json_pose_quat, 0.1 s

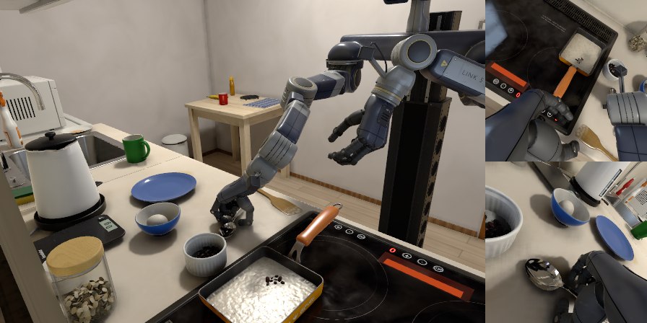R 707 -142 -9, 1 0 -100, 45 -89 0, 15, tips 17 26 106, 17 68 107, 6 44 74, -10 41 66, -21 40 59. L 549 41 197, 8 -77 -63, -60 -54 59, 32, tips 15 -23 124, 24 -70 126, 6 -70 125, -10 -40 66, -21 -39 59. Camera 1151 387 447, -63 -68 -38, -72 69 -6
{"right": {"position": [0.707, -0.142, -0.009], "rotation": [0.002, 0.972, 0.233, 0.004], "gripper": 0.015, "thumb": [0.017, 0.026, 0.106], "index": [0.017, 0.068, 0.107], "middle": [0.006, 0.044, 0.074], "ring": [-0.010, 0.041, 0.066], "little": [-0.021, 0.040, 0.059]}, "left": {"position": [0.549, 0.041, 0.197], "rotation": [0.395, 0.862, -0.268, 0.169], "gripper": 0.032, "thumb": [0.015, -0.023, 0.124], "index": [0.024, -0.070, 0.126], "middle": [0.006, -0.070, 0.125], "ring": [-0.010, -0.040, 0.066], "little": [-0.021, -0.039, 0.059]}}

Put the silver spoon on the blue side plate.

{"right": {"position": [0.706, -0.142, 0.001], "rotation": [-0.001, 0.972, 0.233, 0.000], "gripper": 0.017, "thumb": [0.017, 0.025, 0.106], "index": [0.016, 0.070, 0.109], "middle": [0.006, 0.043, 0.074], "ring": [-0.010, 0.041, 0.065]}, "left": {"position": [0.551, 0.041, 0.197], "ring": [-0.010, -0.040, 0.065]}}
